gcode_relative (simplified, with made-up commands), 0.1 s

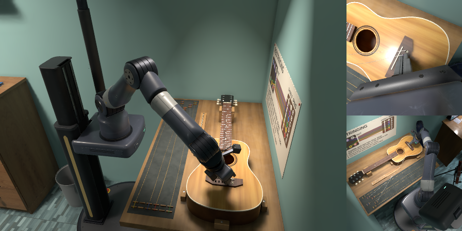R 602 -288 107, 35 31 -88, 67 -74 0, 1. Base. Camera 569 -975 816, -18 82 -54, 98 19 -4

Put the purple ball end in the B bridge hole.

G91 G1 X-0.1 Y0.0 Z-1.9 A0.0 B0.0 C0.0 S0.0
